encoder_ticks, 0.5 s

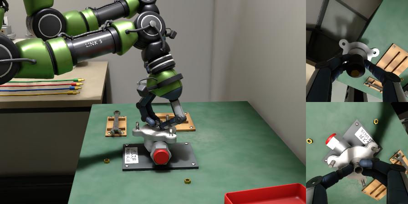R joints -24 -3 104 -28 -86 -116, 439 -96 82, -11 11 -99, -74 65 15, 13, tips 0 -16 129, 12 14 130, -12 16 131. L joints 25 1 105 41 -102 99, 458 324 121, 0 1 -100, 42 -91 0, 26, tips 0 22 145, 12 -21 146, -12 -21 146. Torso joints 723. Base. Camera 366 -1021 457, 6 95 -32, 100 -6 0
1776,2010,3231,1731,1066,729,13,0,-16,129,12,14,130,-12,16,131,2338,2057,3240,2513,885,3178,26,0,22,145,12,-21,146,-12,-21,146,723,0,0,2048

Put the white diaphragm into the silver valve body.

1776,2008,3233,1731,1066,728,31,0,-24,130,12,23,131,-12,24,131,2338,2057,3242,2513,884,3179,11,0,-2,135,12,3,135,-12,2,137,723,0,0,2048
